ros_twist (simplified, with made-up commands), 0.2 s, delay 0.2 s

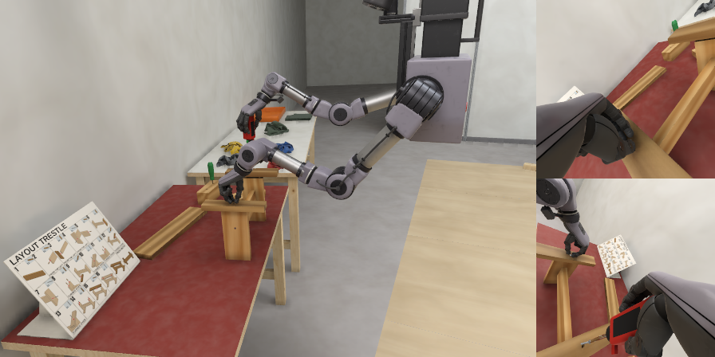R 726 -42 442, 16 -1 -99, 54 84 8, 31, tips -7 19 121, 22 61 123, 5 70 124, -13 77 122, -32 65 110. L 652 269 255, 0 0 -100, -100 5 0, 5, tips 15 -37 124, 21 -57 125, 5 -57 125, -11 -40 66, -27 -38 59. Base. Camera -29 1371 801, 41 -85 -34, -91 -42 -6

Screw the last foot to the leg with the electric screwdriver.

right_twist: {linear: {x: 0.006, y: -0.016, z: 0.002}, angular: {x: 0.00, y: 0.00, z: 0.00}}
right_gripper: {position: 0.016}
right_thumb: {thumb_x: -0.006, thumb_y: -0.001, thumb_z: -0.004}
right_index: {index_x: 0.000, index_y: 0.000, index_z: 0.000}
right_middle: {middle_x: 0.000, middle_y: 0.000, middle_z: 0.000}
right_ring: {ring_x: 0.000, ring_y: 0.000, ring_z: 0.000}
right_little: {little_x: 0.000, little_y: 0.000, little_z: 0.000}
left_twist: {linear: {x: 0.000, y: 0.000, z: 0.000}, angular: {x: 0.00, y: 0.00, z: 0.00}}
left_gripper: {position: 0.003}
left_thumb: {thumb_x: 0.000, thumb_y: 0.000, thumb_z: 0.000}
left_index: {index_x: 0.000, index_y: 0.000, index_z: 0.000}
left_middle: {middle_x: 0.000, middle_y: 0.000, middle_z: 0.000}
left_ring: {ring_x: 0.000, ring_y: 0.000, ring_z: 0.000}
left_little: {little_x: 0.000, little_y: 0.000, little_z: 0.000}
cmd_vel: {linear: {x: 0.000, y: 0.000}, angular: {z: 0.00}}
